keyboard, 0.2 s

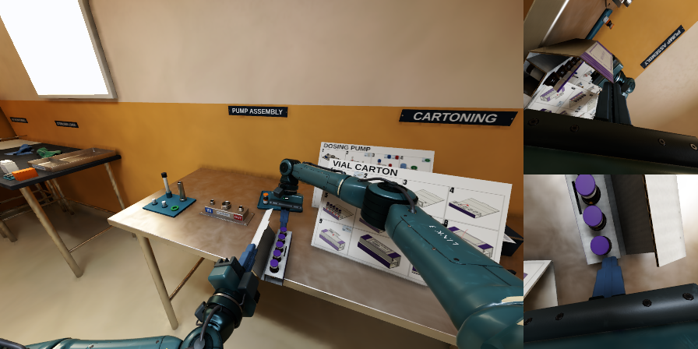R 77 422 490, -11 94 -32, -96 -1 29, 0. L -25 355 322, 30 0 95, -47 -87 15, 1. Base. Camera 460, 0 41 91, 100 0 0

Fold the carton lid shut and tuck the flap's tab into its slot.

L> d15 f1 s5 i5 j15 x1
